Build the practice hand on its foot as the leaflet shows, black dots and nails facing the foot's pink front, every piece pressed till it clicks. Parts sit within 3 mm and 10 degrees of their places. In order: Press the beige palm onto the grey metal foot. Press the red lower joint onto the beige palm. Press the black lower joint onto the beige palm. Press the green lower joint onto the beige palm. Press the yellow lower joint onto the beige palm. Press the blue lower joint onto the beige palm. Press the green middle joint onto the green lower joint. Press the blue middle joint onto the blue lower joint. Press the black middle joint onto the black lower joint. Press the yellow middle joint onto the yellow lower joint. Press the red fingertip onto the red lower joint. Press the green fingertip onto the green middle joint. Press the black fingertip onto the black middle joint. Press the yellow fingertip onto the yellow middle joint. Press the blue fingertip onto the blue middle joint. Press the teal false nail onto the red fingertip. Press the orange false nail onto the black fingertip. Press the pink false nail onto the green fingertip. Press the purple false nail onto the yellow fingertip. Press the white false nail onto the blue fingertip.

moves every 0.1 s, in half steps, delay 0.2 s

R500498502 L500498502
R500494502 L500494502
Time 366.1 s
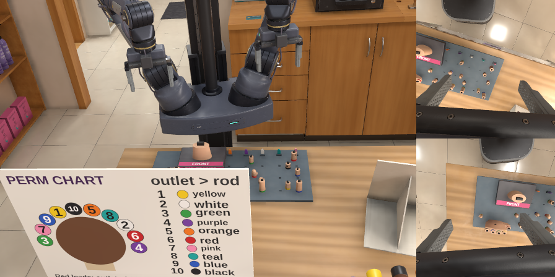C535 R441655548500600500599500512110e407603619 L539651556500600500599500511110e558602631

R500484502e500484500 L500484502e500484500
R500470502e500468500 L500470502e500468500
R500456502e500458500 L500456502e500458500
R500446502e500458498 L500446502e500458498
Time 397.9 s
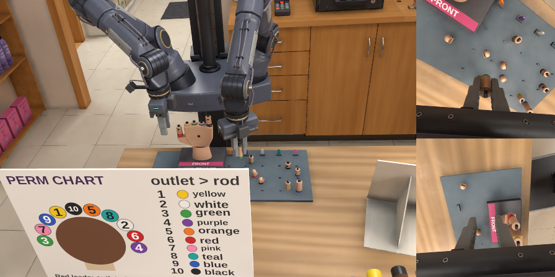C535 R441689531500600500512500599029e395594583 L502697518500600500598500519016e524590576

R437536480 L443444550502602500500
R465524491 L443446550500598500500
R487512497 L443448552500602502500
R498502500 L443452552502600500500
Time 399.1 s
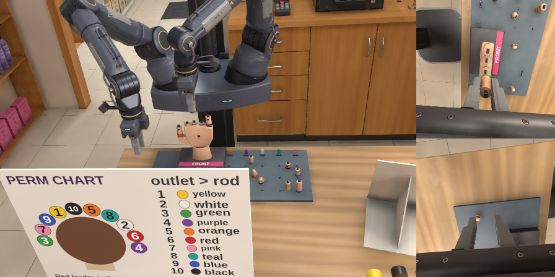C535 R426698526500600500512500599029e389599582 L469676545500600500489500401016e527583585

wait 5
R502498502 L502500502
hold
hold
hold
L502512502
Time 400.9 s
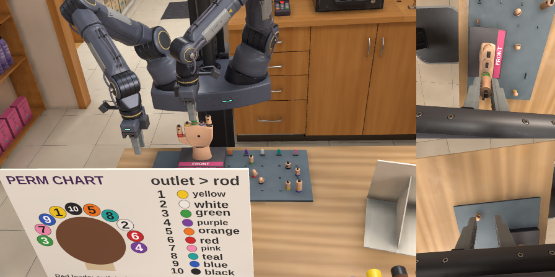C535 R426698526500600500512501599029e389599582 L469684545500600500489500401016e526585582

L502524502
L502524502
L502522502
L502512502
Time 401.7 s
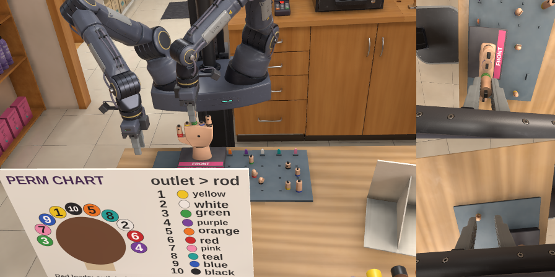C535 R426698526500600500512500599029e389599582 L469685545500600500489500401016e526586582

hold
L502506502
L502514502
L502520502
L502526502
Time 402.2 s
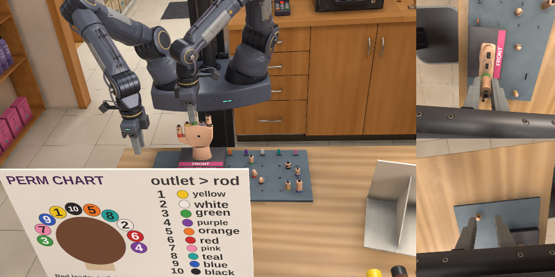C535 R426698526500600499512501599029e389599582 L469685545500600500489500401016e525585582

R502500500
hold
L502516502
L503506504
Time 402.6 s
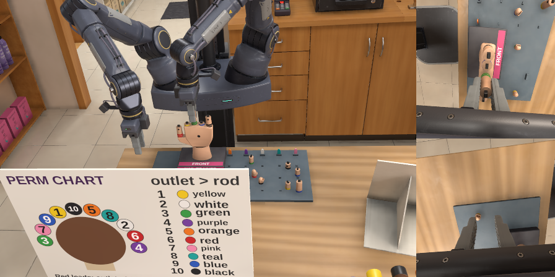C535 R426698526500600499512501599029e389599582 L469685545500600500489500401016e525586581

L503504504
hold
hold
hold
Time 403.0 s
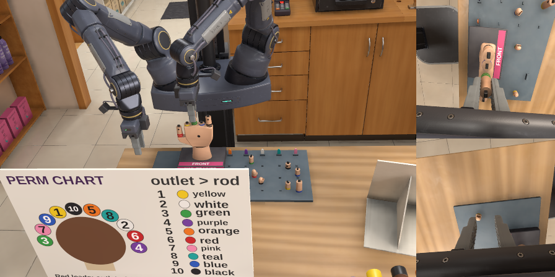C535 R426698526500600500512500599029e389599582 L469685545500600500489500401016e526586582

L502500502
L502496502
hold
hold
L502496502500500500514
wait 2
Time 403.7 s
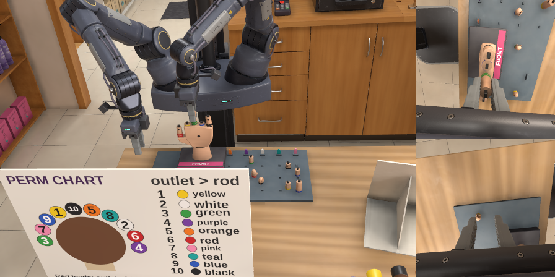C535 R426698526500600500512500599029e389599582 L469685545500600500489500401016e526586582

hold
L501500504
hold
L500492502
L502476502
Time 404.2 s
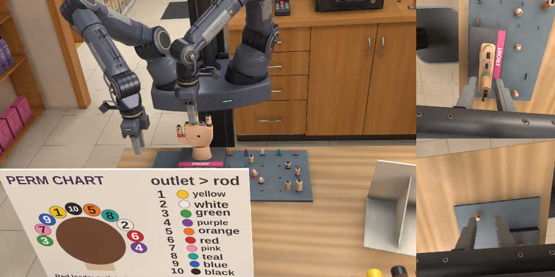C535 R426698526500600500512500599029e389599582 L469684545500600500489500401030e526585582

L504456501498496500500
L510434500498490500500
L533442491500468500500
L565478479500434500500
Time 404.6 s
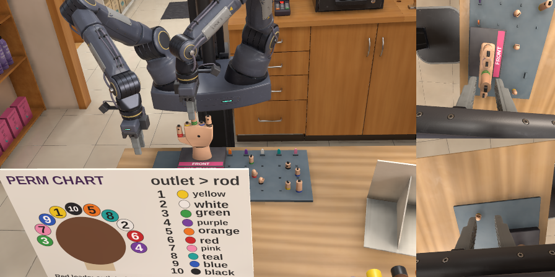C535 R426698526500600500512500599029e389599582 L470678545500600500491500400030e528583586

R514498499 L592508469500410500500
R535496493 L603520467500402500500
R568498484 L603524467500406500500
R603504473e547528439 L605526464500408500500
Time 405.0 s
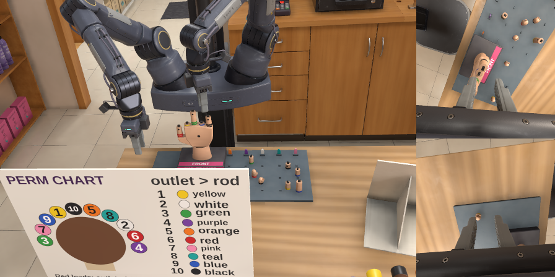C535 R428698525500600500513500599029e390599581 L484674540500600500541500409030e535580590

R626510466 L605526464500410500500
R634516467 L605528464500410500500
R634518467500500500500 L607528466500410498500
R632520467 L605528466500412498500
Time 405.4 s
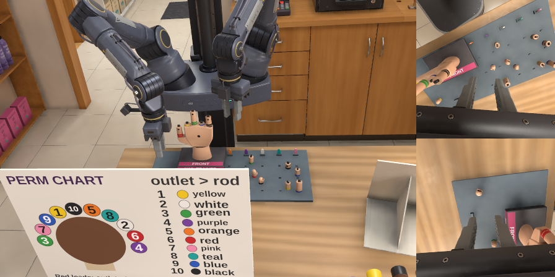C535 R451699519500600500512500599029e404606567 L507680531500600500590500457030e540580590

R632522467 L605528464500414500500
R634524465e607560456 L607530462498412500500
R630524465e609566466 L605532464498412498500
R630528467e619572474 L605534464500410498500
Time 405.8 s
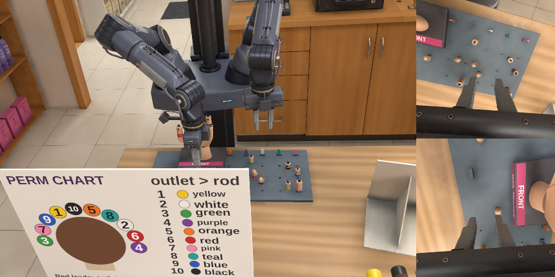C535 R479704511499600500512500599029e427616556 L530686523499600501598500522030e543583586

R605530473 L598530468500418500500
R568534482 L590530470500424498500
R529526492 L569526478500444498500
R506510499 L542520485498474498500
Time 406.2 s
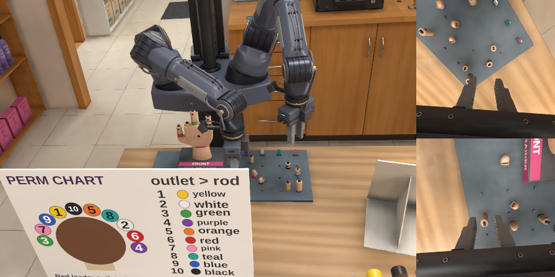C535 R504711504499600500512500599029e448630552 L552694515500600500564500576030e545590577

L523512493498492498500
hold
hold
hold
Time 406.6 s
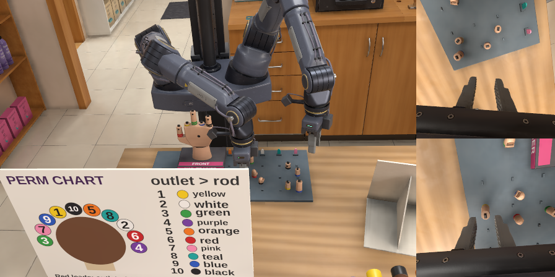C535 R507713504499600500512500599029e449631552 L561698512500600500548500588030e547593574

hold
hold
R496498501 L494498501
hold
hold
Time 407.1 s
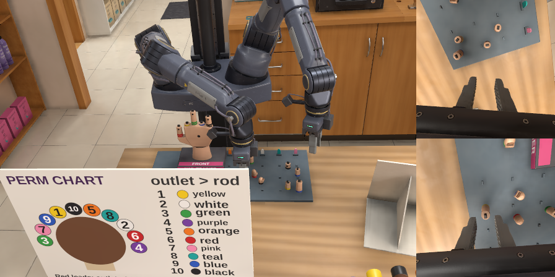C535 R507713503500600500512500599029e449631552 L561698512500600500549500587030e547593575

hold
R499516504500498500500
R499534504500494500500
R496544503 L498498502
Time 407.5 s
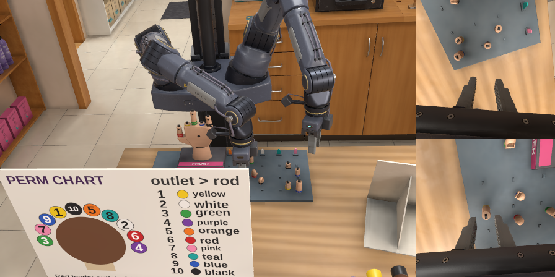C535 R506714504500600500512500599029e449631552 L560698512500600500549500587030e547593574

R496540501
R498534502
R498526502
R498514502
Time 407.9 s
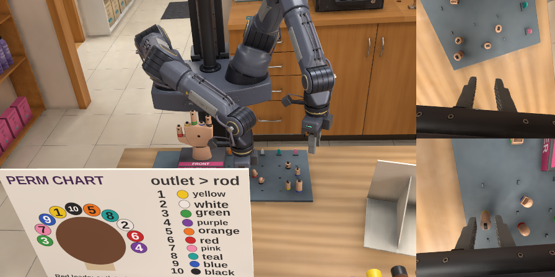C535 R506723504500600500510500600029e450636551 L560698512500600500549500587030e547593575

hold
hold
R498498502500500498471
hold
hold
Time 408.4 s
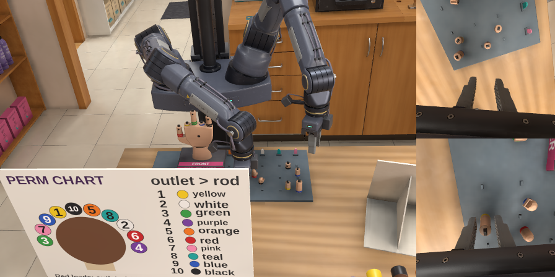C535 R506725504500600500510500600029e450637551 L560698512500600500549500587030e547593575

hold
hold
hold
R498494500
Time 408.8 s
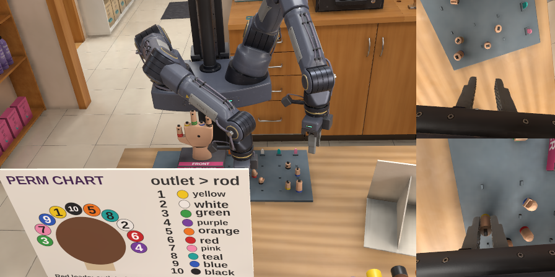C535 R506725504500600500510500600015e450637551 L560698512500600500549500587030e547593575

R498480500
R496462503500504500500 L496498501500498500500
R484444513500526500500 L485500489500486500500
R470434524500554500500 L470510473500472500500
R455430532502578500500e452432514 L450536455500456500500
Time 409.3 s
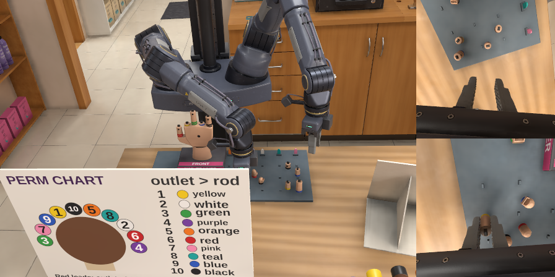C535 R506720504500600500513500599015e448632551 L560698512500600500547500588030e546593574

R445432540502594500500 L437562441500446500500
R440434545502598500500 L452564455500460500500
R441434549502600500500 L473550477498480500500
R441434551502600500500 L491526494
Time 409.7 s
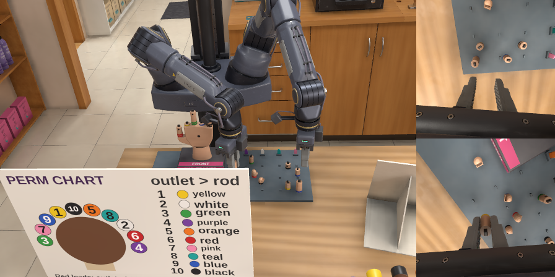C535 R496705511501600499567500574015e437614557 L549708501500600501516499599030e537605563

R441434549502598502500
R439436549502598502500e462432555
R439438549502602500500
R441440551502602500500
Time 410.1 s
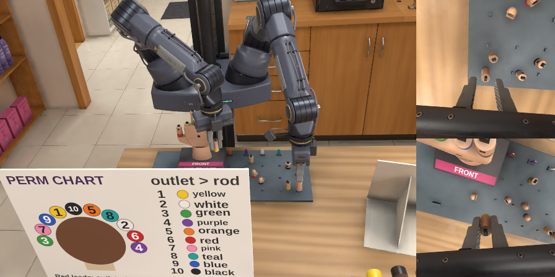C535 R483692521500600500600500510015e428597569 L548713499500600500511500599030e536607562

R443440550502604500500
R445444552500602502500
R447450552500602502500
R453458550502602500500
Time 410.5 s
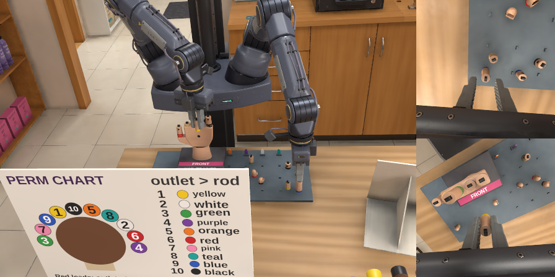C535 R471679532501600500578499438015e422583585 L548713499500600500511500599030e536607562

R459468549502602500500e479472559
R481494545500588500500
R501520536500568500500
R510534520500540500500 L500500502
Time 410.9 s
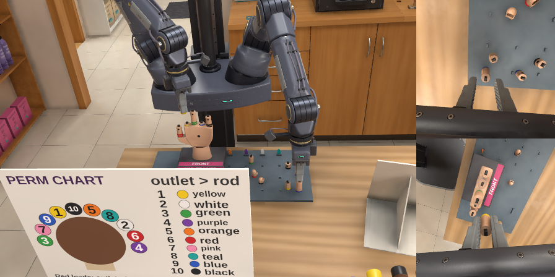C535 R461671542500600500515500401015e418576598 L547713499500600500511500599030e536607562

R509534506
R505522503500502500500
hold
R500500502
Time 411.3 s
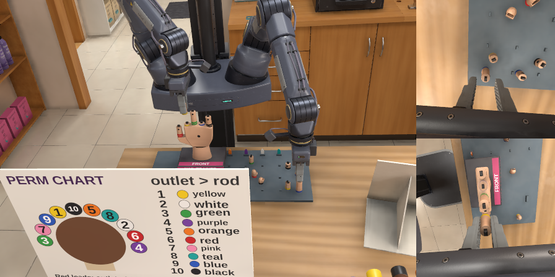C535 R463678545500600500490500401015e421577596 L548713499500600500511500599030e536607562

hold
hold
hold
R500498502 L500498502
L502498502
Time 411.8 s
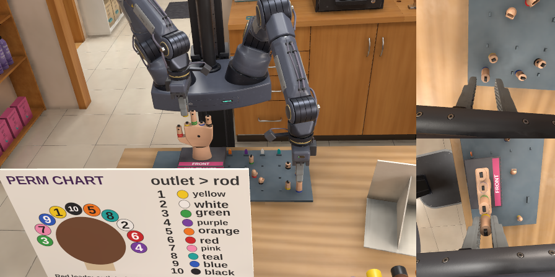C535 R463678545500600500490500401015e421577596 L548713499500600500511500599030e536607562

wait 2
R500500502
hold
R500506502 L500508502
R502518502 L500526502
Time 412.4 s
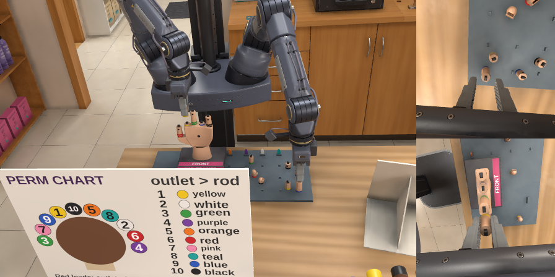C535 R464679545500600500490500401015e421577596 L548713499500600500511500599030e537607562

R502526502 L500540502
R500522502 L500544502
R498516502 L499542504
R498512502 L500530502
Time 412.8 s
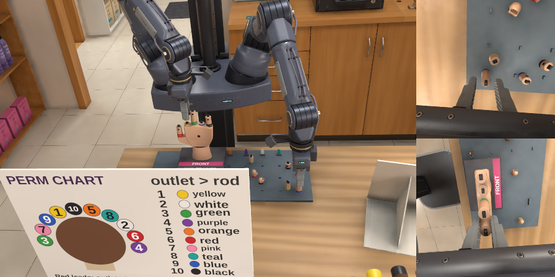C535 R464683545500600500490500401015e422578593 L548721499500600500511500599030e537612559

R498514502 L500520502
R500516502
R500520502
R500524502
